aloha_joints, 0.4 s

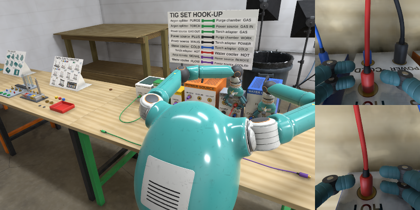R joints 102 62 -72 92 86 -83 -37, 582 -193 51, 12 0 -99, -1 100 0, 32, tips 0 -25 130, 12 24 130, -12 24 130. L joints 122 33 -81 72 94 -86 -30, 583 -20 118, 12 -1 -99, 10 100 0, 32, tips 0 25 129, 12 -24 130, -12 -24 130. Torso joints 394. Base. Camera -658 -302 762, 74 50 -44, 53 -85 -7
[2.126, 0.576, -1.407, 1.260, 1.641, -1.494, -0.523, 0.26, 0.000, 0.025, 0.129, 0.012, -0.024, 0.130, -0.012, -0.024, 0.130, 1.784, 1.080, -1.261, 1.611, 1.497, -1.444, -0.642, 0.25, 0.000, -0.025, 0.130, 0.012, 0.024, 0.130, -0.012, 0.024, 0.130, 0.394, 0.000, 0.000, 0.000]

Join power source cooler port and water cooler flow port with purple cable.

[2.173, 0.647, -1.394, 1.372, 1.684, -1.540, -0.391, 0.25, 0.000, 0.025, 0.129, 0.012, -0.025, 0.130, -0.012, -0.024, 0.130, 1.849, 1.140, -1.256, 1.689, 1.555, -1.500, -0.541, 0.25, 0.000, -0.025, 0.130, 0.012, 0.024, 0.130, -0.012, 0.024, 0.130, 0.395, 0.000, 0.000, 0.000]
